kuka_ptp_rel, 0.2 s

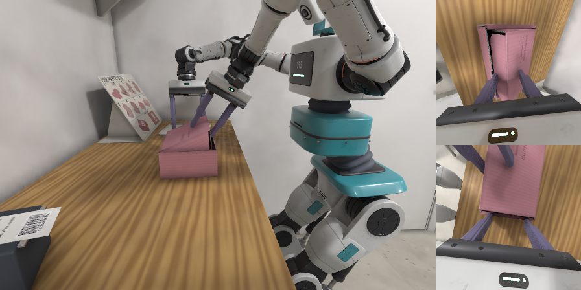R joints 110 25 -111 83 -58 68 -45, 513 -54 87, -2 31 -95, 100 8 0, 91. L joints 130 32 -121 129 75 -55 21, 454 71 114, 54 -18 -82, 84 20 50, 59. Torso joints 276. Base. Camera 422 812 290, -2 -95 -30, -100 2 -1

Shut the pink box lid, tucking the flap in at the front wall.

R: PTP_REL {A1 0.05, A2 0.04, A3 -0.01, A4 0.12, A5 -0.03, A6 -0.04, A7 0.08}
R: GRIP(91.1)
L: PTP_REL {A1 -1.57, A2 1.62, A3 1.28, A4 -4.27, A5 11.95, A6 1.00, A7 -12.00}
L: GRIP(73.0)
